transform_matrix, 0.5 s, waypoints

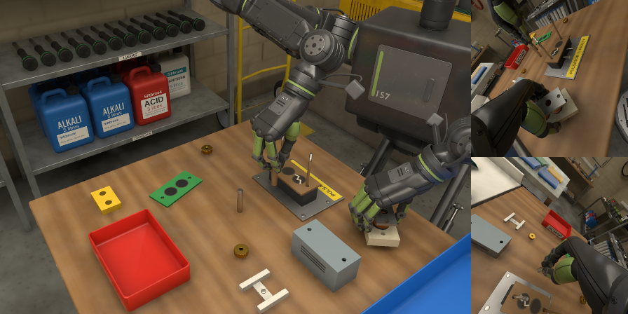R 470 -86 917, 0 1 -100, 97 -26 0, 0, tips 15 39 124, 24 50 125, 6 58 126, -10 41 58, -22 40 53. L 384 99 832, 0 1 -100, -59 81 1, 50, tips 15 -13 124, 21 -78 126, 4 -79 125, -12 -79 122, -28 -74 109. Base. Camera 1013 278 1416, -61 -52 -60, -65 76 0
right matrix: 0.256 0.967 0.001 0.470 0.967 -0.256 0.010 -0.086 0.010 -0.001 -1.000 0.917; gripper: 0.000; thumb: 0.015 0.039 0.124; index: 0.024 0.050 0.125; middle: 0.006 0.058 0.126; ring: -0.010 0.041 0.058; little: -0.022 0.040 0.053
left matrix: -0.808 -0.589 -0.002 0.384 -0.589 0.808 0.006 0.099 -0.001 0.006 -1.000 0.832; gripper: 0.050; thumb: 0.015 -0.013 0.124; index: 0.021 -0.078 0.126; middle: 0.004 -0.079 0.125; ring: -0.012 -0.079 0.122; little: -0.028 -0.074 0.109
base: 0.000 0.000 0.000

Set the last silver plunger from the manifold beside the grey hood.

right matrix: 0.254 0.967 0.007 0.530 0.967 -0.254 0.011 -0.047 0.012 0.004 -1.000 0.871; thumb: 0.016 0.048 0.121; index: 0.023 0.047 0.124; middle: 0.006 0.049 0.122; ring: -0.010 0.041 0.057; little: -0.021 0.041 0.051
left matrix: -0.808 -0.589 -0.002 0.385 -0.589 0.808 0.005 0.100 -0.001 0.006 -1.000 0.833; gripper: 0.035; thumb: 0.015 -0.043 0.118; index: 0.020 -0.062 0.122; middle: 0.004 -0.068 0.123; ring: -0.012 -0.075 0.122
